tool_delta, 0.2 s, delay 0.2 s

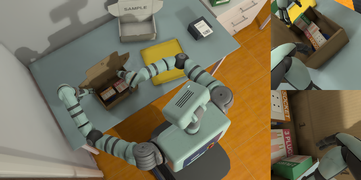R -95 1358 587, 20 92 35, -90 3 44, 81, tips 13 -9 103, 17 88 104, 3 89 105. L -329 1359 440, -10 98 -16, -76 -18 -63, 81, tips 13 27 93, 18 -106 94, 4 -105 95. Base. Camera 2256, -2 94 34, 100 2 0

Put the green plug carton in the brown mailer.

R506505498514494533500t500500500i500501500m500500500 L500500500t500500500i500501500m500500500 B500500500
